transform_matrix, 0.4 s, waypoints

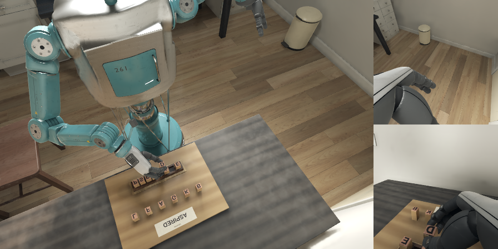R 483 -34 913, 7 64 -77, 100 -2 7, 15, tips 16 33 124, 23 62 125, 6 62 125. L 276 447 1194, 64 17 -75, 64 -66 40, 96, tips 15 12 123, 21 -106 124, 4 -106 125. Base. Camera 780 -60 1675, -47 21 -86, 41 91 0
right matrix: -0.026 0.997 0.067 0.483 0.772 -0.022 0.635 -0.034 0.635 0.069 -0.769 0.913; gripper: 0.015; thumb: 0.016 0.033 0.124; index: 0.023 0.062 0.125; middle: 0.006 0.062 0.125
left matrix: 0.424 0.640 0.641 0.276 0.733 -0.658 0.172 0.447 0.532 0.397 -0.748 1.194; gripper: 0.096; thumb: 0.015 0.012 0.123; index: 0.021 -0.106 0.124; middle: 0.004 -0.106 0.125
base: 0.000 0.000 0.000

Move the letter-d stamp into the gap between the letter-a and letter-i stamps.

right matrix: -0.048 0.994 0.094 0.483 0.790 -0.020 0.612 -0.045 0.611 0.104 -0.785 0.912; gripper: 0.001; thumb: 0.017 0.051 0.118; index: 0.022 0.053 0.123; middle: 0.006 0.055 0.122
